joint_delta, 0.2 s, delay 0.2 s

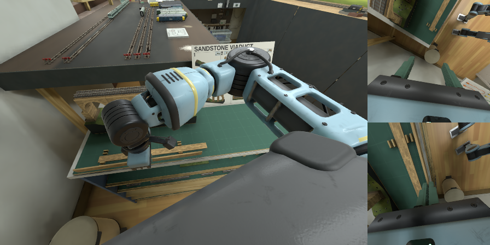R joints 120 14 -95 113 85 -87 26, 396 -2 78, 8 -3 -100, -95 29 -9, 4. L joints -29 137 81 91 -65 103 -40, 504 248 320, 0 0 -100, -100 0 0, 70. Torso joints 393. Base. Head -26 50. Camera 189 -34 472, 58 -28 -77, -43 -90 0

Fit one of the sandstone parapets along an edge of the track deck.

R553516569456618457441496 L499500499500499499500500 B500500500 E501500
